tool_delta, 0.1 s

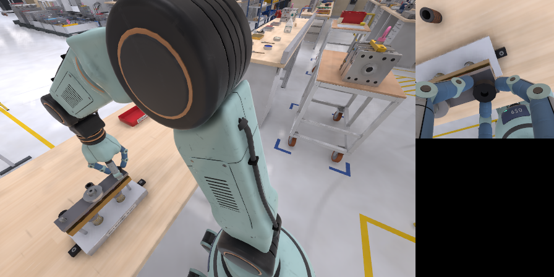R -302 446 305, 0 100 0, 99 0 14, 33, tips 0 -26 145, 19 13 145, -20 13 145. Base. Head -66 45. Camera 1467, 0 70 71, 100 0 0

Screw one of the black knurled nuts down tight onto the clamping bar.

R500500500500500449513t500495501i509502501m494503501 B500500500
